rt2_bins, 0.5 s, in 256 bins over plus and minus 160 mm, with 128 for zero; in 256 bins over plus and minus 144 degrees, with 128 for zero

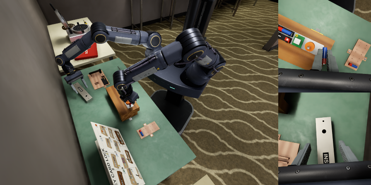R 533 -464 59, 8 51 -85, 99 -15 0, 66. L 448 -69 136, -25 1 -97, 6 100 0, 10. Base. Camera 805 263 783, -51 -40 -76, -60 80 -1

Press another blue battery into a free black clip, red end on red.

0 128 128 128 128 128 128 102 107 58 125 128 141 172 254 128 128 128
